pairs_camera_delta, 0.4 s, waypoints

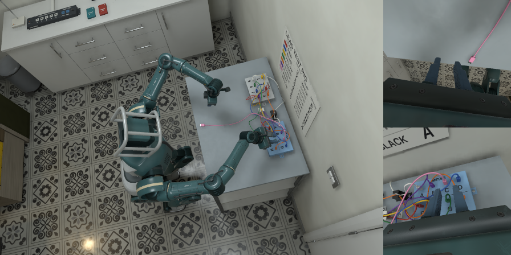R 452 62 1645, 83 7 55, 19 90 -40, 25. L 103 -150 1773, -11 32 94, 1 95 -32, 29. Base. Camera 1699, -16 -38 -91

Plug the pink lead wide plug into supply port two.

R: position x=-49 y=+72 z=-56 rotation rx=-1.2 ry=-5.6 rz=+2.6 | L: position x=-32 y=+73 z=+10 rotation rx=-1.5 ry=-15.8 rz=+11.2
